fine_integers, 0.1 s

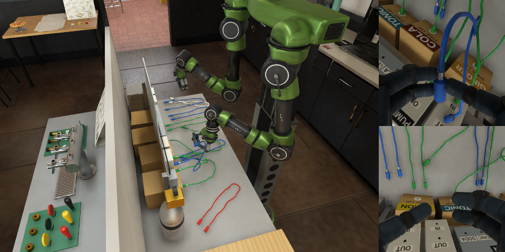R 316 -420 350, 0 18 -98, -20 96 17, 23, tips 0 -21 130, 12 20 130, -12 19 130. L 339 29 282, 44 -33 -83, -32 81 -49, 7, tips 0 11 125, 12 -12 130, -12 -14 131. Base. Camera 590 911 1229, -17 -73 -66, -97 25 -2
31628,-41981,35024,-3182,30952,2754,2281,0,-2059,12970,1151,1962,13022,-1152,1902,13040,33900,2930,28156,-6015,26321,-6220,695,0,1117,12514,1152,-1202,13011,-1152,-1374,13100,0,0,0

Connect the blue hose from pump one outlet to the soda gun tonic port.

31630,-41988,35014,-3182,30946,2764,2276,0,-2141,12959,1151,1973,13014,-1152,1891,13047,35121,-3869,28113,-4212,26873,-6732,0,0,-363,11521,1151,228,12121,-1151,194,12134,-4,-1,0
